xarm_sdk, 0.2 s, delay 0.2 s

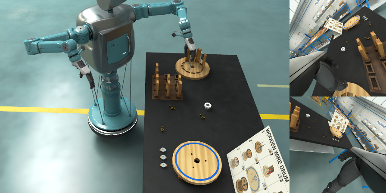R 358 -419 1103, 0 0 -100, 100 0 0, 96, tips 15 -12 123, 21 106 124, 4 106 125. L 563 276 1047, 0 1 -100, -98 20 0, 29, tips 15 -16 124, 16 -77 125, 6 -44 74. Base. Camera 1451 -1032 2157, -51 51 -69, 69 72 2
right.set_servo_cartesian([358.2, -418.6, 1103.3, -180.0, 0.0, 90.0])
right.set_gripper_position(850)
right.move_thumb(15.0, -11.9, 123.1)
right.move_index(21.2, 105.6, 124.2)
right.move_middle(4.1, 106.2, 125.3)
left.set_servo_cartesian([562.8, 275.7, 1047.1, -179.9, 0.7, -101.7])
left.set_gripper_position(259)
left.move_thumb(15.3, -16.1, 124.4)
left.move_index(15.5, -77.1, 125.4)
left.move_middle(6.3, -43.7, 73.9)
base.move(0.0, 0.0, 0.0)

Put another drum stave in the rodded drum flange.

right.set_servo_cartesian([358.2, -418.6, 1103.0, -180.0, 0.0, 90.0])
left.set_servo_cartesian([557.9, 186.5, 1039.0, -180.0, 0.4, -83.9])
left.set_gripper_position(260)
left.move_thumb(15.4, -16.0, 124.4)
left.move_index(15.6, -77.2, 125.4)
left.move_middle(6.3, -43.7, 74.0)
base.move(0.2, -0.1, 0.0)
